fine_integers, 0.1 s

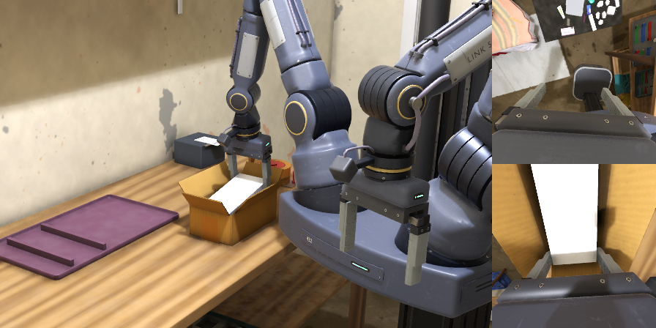R 15 -485 104, -17 -7 -98, 37 -93 0, 84. L 360 263 277, 0 0 -100, 0 -100 0, 110. Base. Camera 1030 858 691, -57 -76 -31, -81 59 2
1497,-48488,10398,30313,5893,-2874,8371,35963,26257,27661,31413,2,-22,11000,0,0,0

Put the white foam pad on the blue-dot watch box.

1532,-48455,9890,30287,5858,-3023,10471,35954,26241,27663,31409,1,-39,11000,5,3,3
